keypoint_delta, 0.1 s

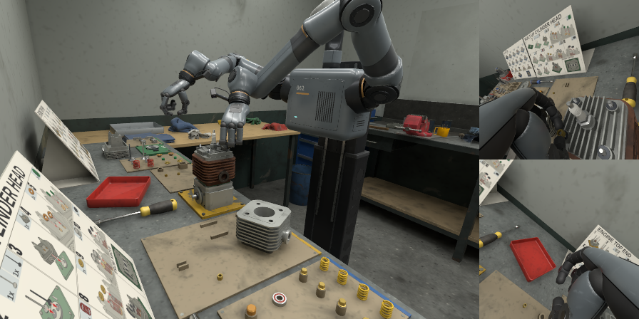R -238 143 987, 0 100 0, -83 1 -56, 9, tips 17 28 107, 26 64 109, 6 43 74, -13 40 67. L -24 201 747, 0 100 0, 13 -1 99, 2, tips 17 -31 108, 25 -54 109, 6 -44 75, -13 -40 67. Base. Camera 379, 1 29 96, 100 -4 0

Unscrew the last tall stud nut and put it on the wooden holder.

R500500500t500499500i500500500m500500500r500500499 L500500501499499496501499505t501493497i500503497m500500497r500500497
